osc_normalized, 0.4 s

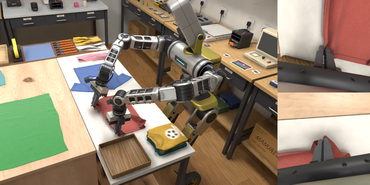R 610 -82 914, 39 6 -92, 16 -99 0, 3. L 564 143 882, 8 0 -100, -100 2 -8, 5. Base. Camera 905 961 1767, -39 -71 -58, -89 45 5

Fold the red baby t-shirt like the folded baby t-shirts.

[-0.199, -0.015, 0.210, 0.013, -0.115, -0.084, 1.00, -0.061, 0.000, 0.066, 0.006, -0.115, -0.005, 0.89, 0.000, 0.000, 0.000]
